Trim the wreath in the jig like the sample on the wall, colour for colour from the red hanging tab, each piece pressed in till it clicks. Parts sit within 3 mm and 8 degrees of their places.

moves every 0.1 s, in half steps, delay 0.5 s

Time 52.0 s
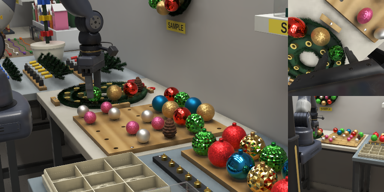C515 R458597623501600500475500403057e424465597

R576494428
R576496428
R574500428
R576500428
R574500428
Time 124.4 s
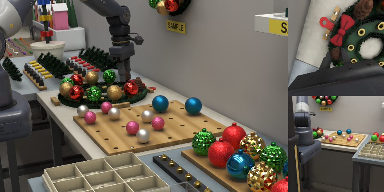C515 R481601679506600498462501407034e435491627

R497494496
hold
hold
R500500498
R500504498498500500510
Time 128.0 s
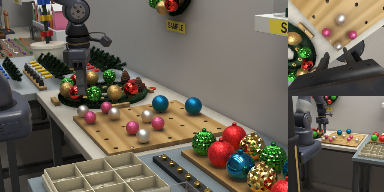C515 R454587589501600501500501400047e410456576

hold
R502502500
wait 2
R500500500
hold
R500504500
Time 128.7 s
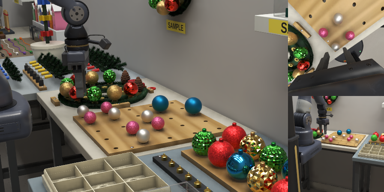C515 R454588587501600500501500400047e411457576

R498528500
R498554498
R500558498
R502544500
R500528500
R500516500
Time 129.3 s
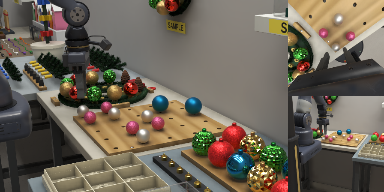C515 R454591587501600500501500400047e414458577

R498506498
hold
R500500500
R500500500500500500484
hold
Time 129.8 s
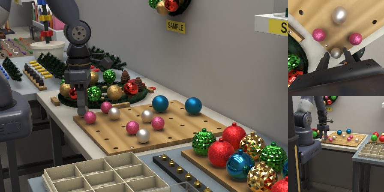C515 R454602587501600500501500400047e427463580

hold
hold
R500496498
R500480498
R500460502
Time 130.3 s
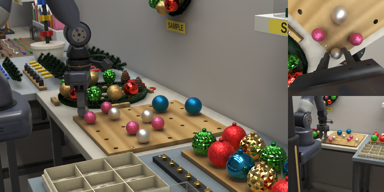C515 R454602587501600500501500400042e428463580

R507442517
R516432536
R525442559
R532458578
R536474590
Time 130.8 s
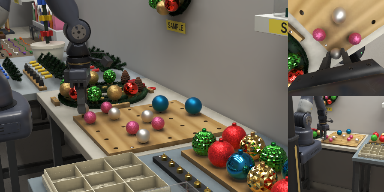C515 R454597588501600500501500400034e422460579

R536486592
R536492592
R538496591
R538500591
R538502591
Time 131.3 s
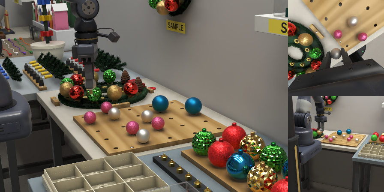C515 R460584603501600499501499400034e413458580

R538504593
R536506592
R533512586
R530518576
R522524555
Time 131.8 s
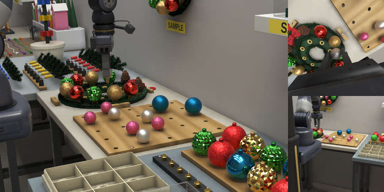C515 R471583631500600499501499400034e423464595

R515526532
R506516513
R500504502
R499498496502500500500
R499498496
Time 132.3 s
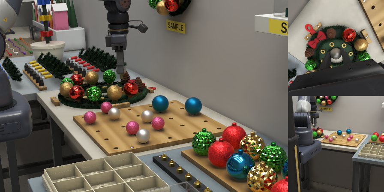C515 R480587652500600499501499400034e431473607

R498502498
R498520498
R499540496
R499542496
R500532498
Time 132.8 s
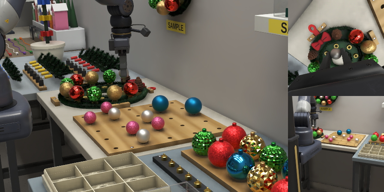C515 R481590655500600500501500400034e433476611

R500528498
R500524498
R498516498
hold
R500500498
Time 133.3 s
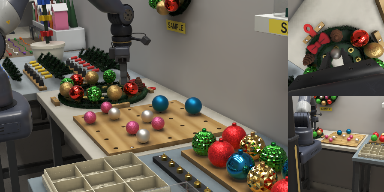C515 R481598655500600500501500400034e436479613

R500492498
R500490498
hold
hold
hold
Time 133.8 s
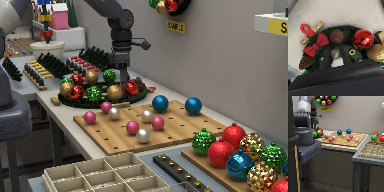C515 R481601655501600500501500400034e437481614

R500500498
R500504498500500500508
hold
hold
hold
R498496498
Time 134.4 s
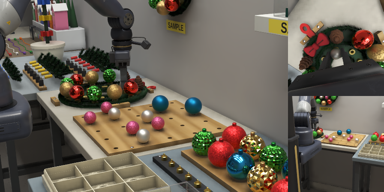C515 R481600655500600500501500400034e437481614

R498480498
R499462496
R497446478
R491440457
R488450431
R485468413500500500505
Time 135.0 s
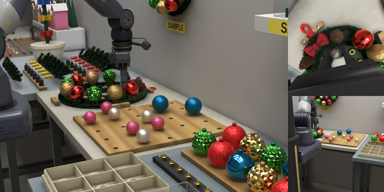C515 R481601655500600500501500400042e437480614

R484480405
R482488406
R481494404
R482498404
R483500403
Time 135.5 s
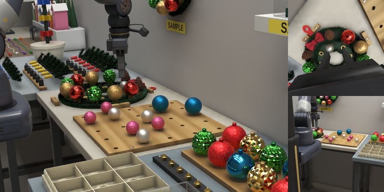C515 R480588646501600500501500400042e431472605

R484502405
R484504409
R486508419
R489512437
R491512457
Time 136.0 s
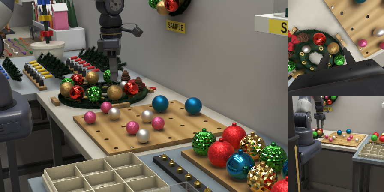C515 R475585620501600501501501400047e425464590

R497508478
hold
hold
hold
R500528498
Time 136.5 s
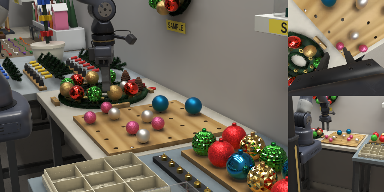C515 R470587596500600500501500400047e422461580

R500556498
R500558500
R498546500
R498528500
R500516498
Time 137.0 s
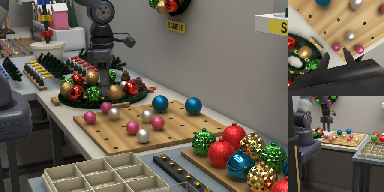C515 R470591594501600500501500400047e425462580

R500506498
hold
hold
R500500500500500500484
hold
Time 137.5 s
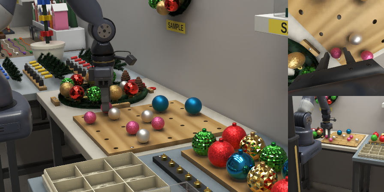C515 R470601595500600500501500400047e434466583

hold
hold
R500488498
R500468498
R499446506
R501426518
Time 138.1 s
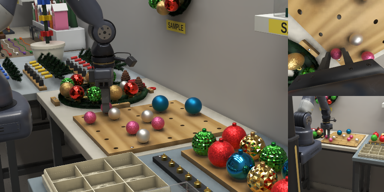C515 R470602594500600500501500400034e435467584

R504426540
R506438566
R509458588
R511476598
R513492601
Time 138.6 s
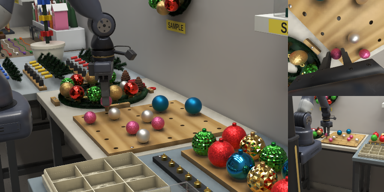C515 R470595595501600500501500400034e429464582

R513502601
R510514596
R509524586
R506532568
R504536540
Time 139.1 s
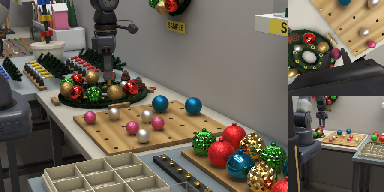C515 R472581614501600500501500400034e421461586

R502530516
R501514504
hold
hold
hold
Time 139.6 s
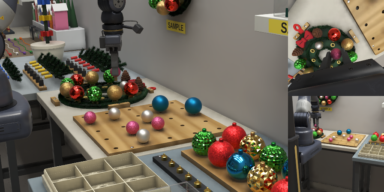C515 R475587640500600499501499400034e429469602

hold
hold
R497498496
hold
R500498498
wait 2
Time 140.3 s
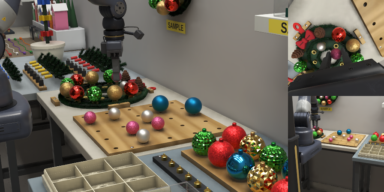C515 R476590641500600500501500400034e430470603

R500520498
R500542498
R500544500
R500532500
R498528498
R500526498
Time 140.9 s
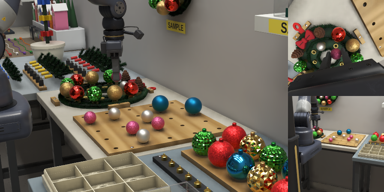C515 R476590641501600500501500400034e430470603

R500516498
hold
R498498498
R498490498
R500488498
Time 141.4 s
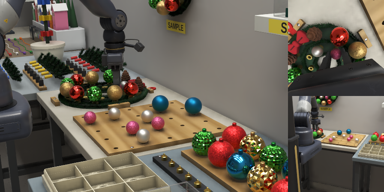C515 R476601641500600500501500400034e435476608

hold
hold
hold
R500500498
R498504498502500500508
hold
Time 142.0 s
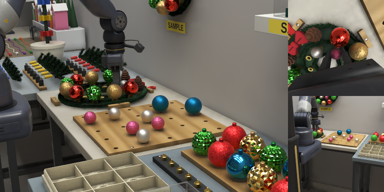C515 R476600641500600500501500400034e435475607

hold
hold
R500496498
R500482498
R499464496
R500448486500492500500
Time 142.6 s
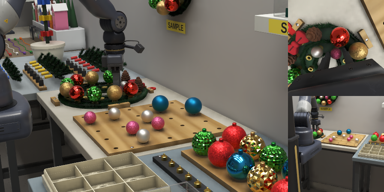C515 R476601641501600500501500400042e435475607

R500438472500482500500
R500446447500474500500
R501462425500470500505
R501480415500468500500
R501492413498466500500
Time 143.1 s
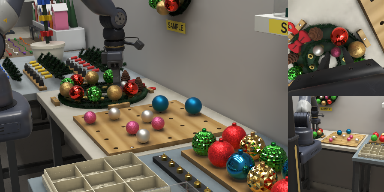C515 R476596641501600500502500400042e432472604

R501498411498466500500
R503498411500468500500
R503500411500468500500
R501500411498466500500
R501500413498466500500
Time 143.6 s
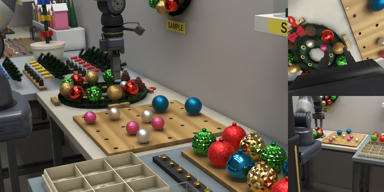C515 R476585626501600501525501403047e426465593

R501500413500468498500
R502502417500468498500
R501506425498466500500
R502512443498472500500
R500516462498478500500
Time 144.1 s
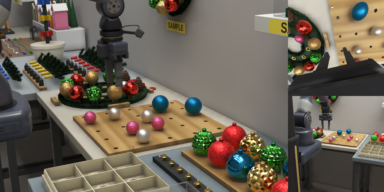C515 R476585601500600500554500416047e425462582

R499510482
R499502494
R500500500500500500500
R500500500
hold
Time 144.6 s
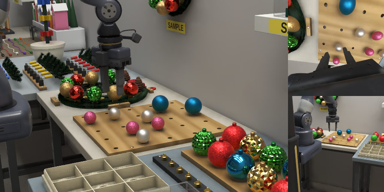C515 R477587581501600500576500435047e425461574

hold
hold
hold
R500500502
hold
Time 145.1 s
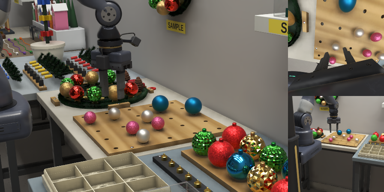C515 R477588578500600500580500440047e426462573

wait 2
R500528498
R500556498
R498558500
R498544500
R498528498
R500518498
hold
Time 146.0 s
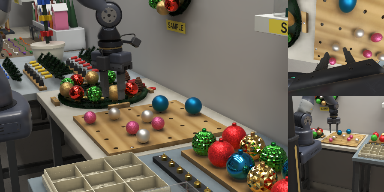C515 R477593578500600500580500440047e432464574

hold
R498498500500500498484
hold
hold
hold
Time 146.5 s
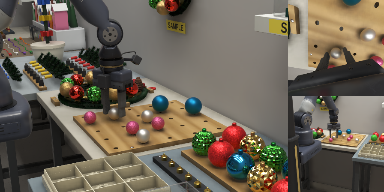C515 R477602578500600500580500440047e438468575

R500496498
R500480500
R498460502
R496440515
R491432532
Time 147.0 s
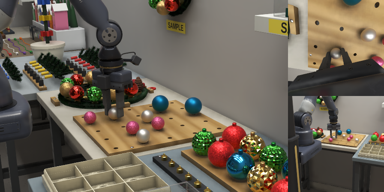C515 R477602578501600500580499440034e438468575

R484440557
R477456578
R475474591
R476486595
R476494595
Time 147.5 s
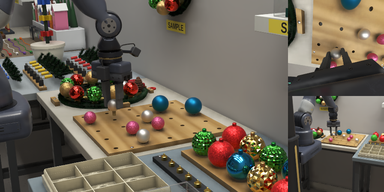C515 R477592581501600500580499440034e427462575

R474498595
R474504595
R475508593
R477514588
R479520578
